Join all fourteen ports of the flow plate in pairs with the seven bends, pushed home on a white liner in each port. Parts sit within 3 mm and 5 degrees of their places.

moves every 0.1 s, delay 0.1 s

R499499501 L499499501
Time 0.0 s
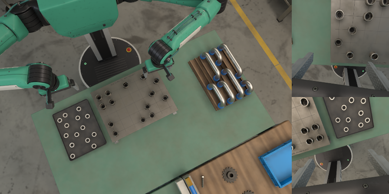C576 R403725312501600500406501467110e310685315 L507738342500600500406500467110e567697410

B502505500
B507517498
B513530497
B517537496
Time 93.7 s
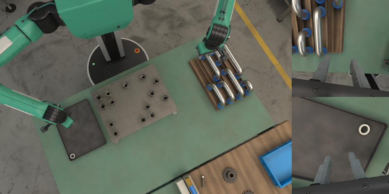C576 R386789289500600500421500562035e305713326 L567751368500600500405500468042e591711456

R458514505500513500500
R469511504500509501500
R481508503500504501500
R491504502
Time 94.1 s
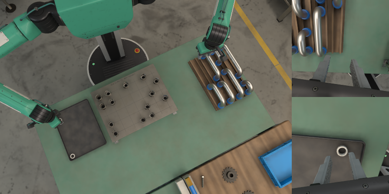C576 R370795290500600500433500574035e295715337 L567750368500600500405500468042e591711456

R497501501500501500500
R500499501
hold
hold
hold
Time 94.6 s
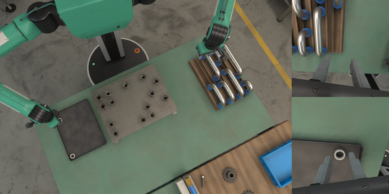C576 R369796290500600500434500575035e293715339 L567751368500600500405500468042e591711456

hold
R501499501
hold
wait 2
R500504500
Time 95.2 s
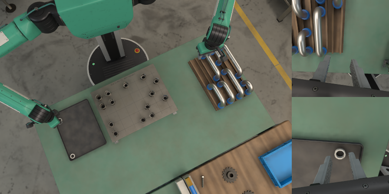C576 R369796290500600500434500575035e294715339 L567751368500600500405500468042e591711456

R500508500
R500509501
R500508501
R500505501
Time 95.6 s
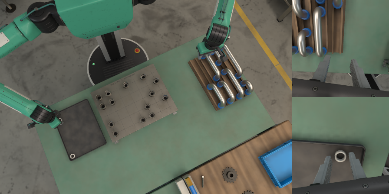C576 R369799290500600500434500575035e294716338 L567751368500600500405500468042e591711456

hold
hold
R499499501500500500484
hold
hold
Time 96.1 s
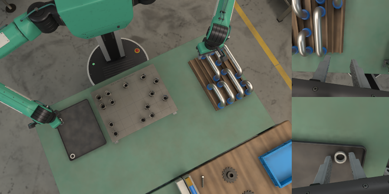C576 R369800290500600500434500575028e294717338 L567751368500600500405500468042e591711456

R500499500
R500498500
R501492501500500500494
R504484502
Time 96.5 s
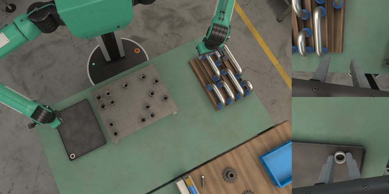C576 R369800290500600500434500575024e294716338 L567751368500600500405500468042e591711456

R514478505e504492493
R526476508
R538477511
R546481513
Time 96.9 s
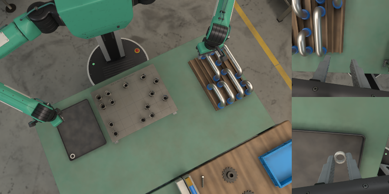C576 R376791292500600500434500575024e296714335 L567751368500600500405500468042e591711456

R548483513
R548483513e531491470
R548482514
R549482514
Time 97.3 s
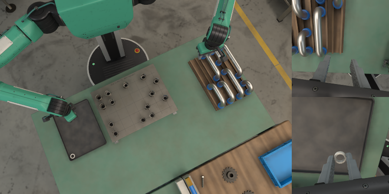C576 R396784297499600501434499575024e308711323 L567751368500600500405500468042e591710456

R549484514
R548485513
R547490513499500499500e544493477
R544496512e543494480
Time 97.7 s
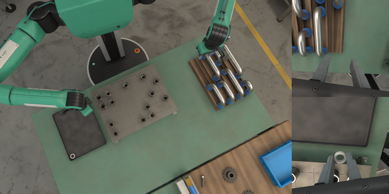C576 R418777304499600501434499575024e326709311 L567751368500600500405500468042e591710456

R532502510
R519506506
R507506503
hold
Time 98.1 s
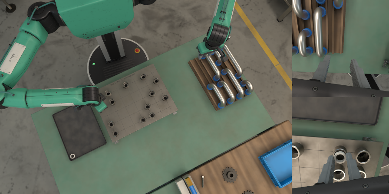C576 R433777308500600500434500575024e341708304 L567751368500600500405500468042e591711456

hold
hold
hold
hold
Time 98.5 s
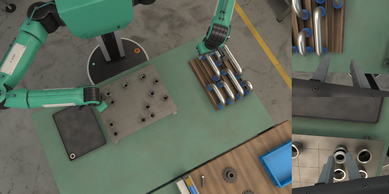C576 R433778308500600500434500575024e341708304 L567751368500600500405500468042e591711456

hold
R498499500
hold
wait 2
R499503501 Le500494498
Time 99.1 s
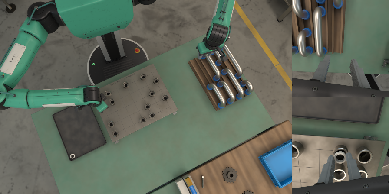C576 R433778308500600500434500575024e341708304 L567751368500600500405500468042e591711456

R499506502
R499507502
R499507502
R499503501
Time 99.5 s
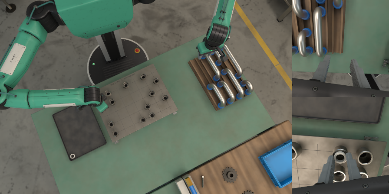C576 R433780308500600500434500575024e342709304 L567751368500600500405500468042e591709457

R498501500500500500511
hold
hold
hold
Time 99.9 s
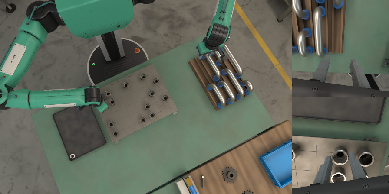C576 R433781308500600500434500575035e342709304 L567751368500600500405500468042e591709457

hold
R497494498500499500500
R494489493500498500500
R487489482500495500500
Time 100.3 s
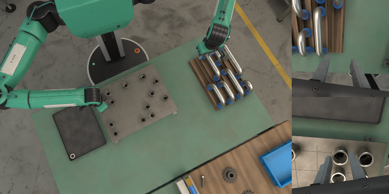C576 R433780308500600500433500574035e341709304 L567751368500600500405500468042e591709457

R480492471500492500500
R475499463500490500500
R473505459500489500500
R472510459500489500500
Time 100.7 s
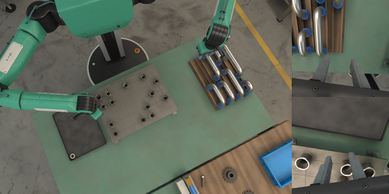C576 R426777296500600500425500567035e334708307 L567751368500600500405500468042e591709457

R473512460500489500500e489505505
R473513460500488500500e492502504
R473513460500488500500
R474513460499489500500
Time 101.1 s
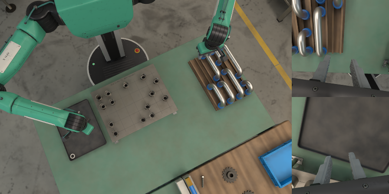C576 R414783277500600501415500553035e329710309 L567751368500600500405500468042e591709457

R474512460499489500500
R474513460500488500500
R474513461500488500500
R475513462499489500500
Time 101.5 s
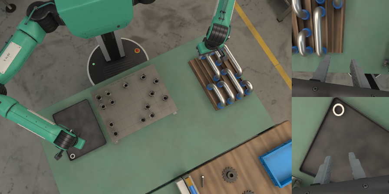C576 R403789259500600501407500537035e328713310 L567751368500600500405500468042e591710457

R477513465499491500500
R484511475499494500500
R490508486500497500500
R496503494
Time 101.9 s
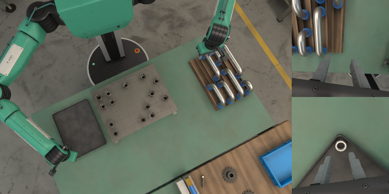C576 R394795244500600500403500524035e330717309 L567751368500600500405500468042e591710457

R499500499499500500500
hold
hold
hold
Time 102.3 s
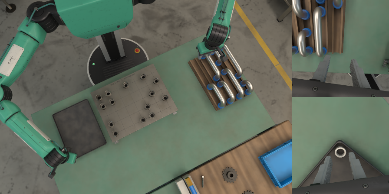C576 R393796242500600500403500523035e331717308 L567751368500600500405500468042e591710457

hold
hold
R500499501
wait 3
R505501498
R511503495
R512506494
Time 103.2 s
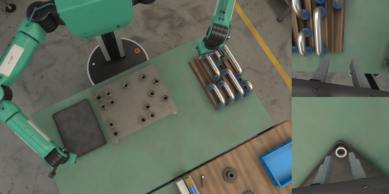C576 R394796242500600500403500523035e332718308 L567751368500600500405500468042e591710457

R508508496
R503506499
R500503500
R500502502
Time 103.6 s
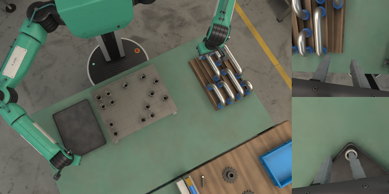C576 R398799239500600500403500523035e336719306 L567751368500600500405500468042e591710457

R501502504
R502502509
R503502513
R502502514
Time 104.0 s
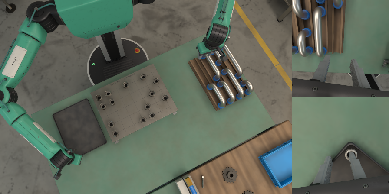C576 R398799241500600500403500523035e336719306 L567751368500600500405500468042e591710457

R502502512
R501499508
R499496504
R493494502e499494500
